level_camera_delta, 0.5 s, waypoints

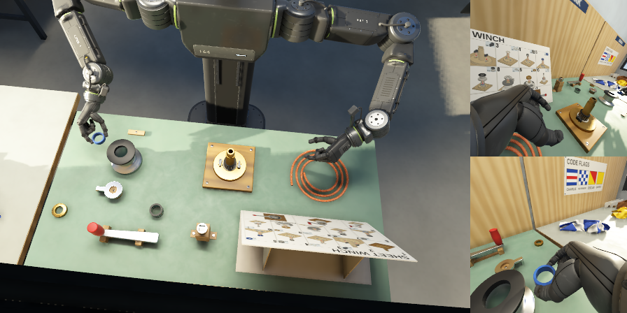R -411 941 485, 37 71 -60, -85 0 -52, 22, tips 13 15 105, 12 63 106, 5 37 57, -8 34 51, -18 34 46. L 265 869 422, -77 57 28, 34 1 94, 25, tips 13 -13 105, 13 -65 106, 6 -37 62, -8 -34 55, -18 -33 50. Camera 1819, 4 91 41, 100 -4 0

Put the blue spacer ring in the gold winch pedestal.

R583400445500471500486t500506499i501494498m500500500r500500500l500500499 L500500499500499499501t500501500i500500500m500500500r500500500l500500500
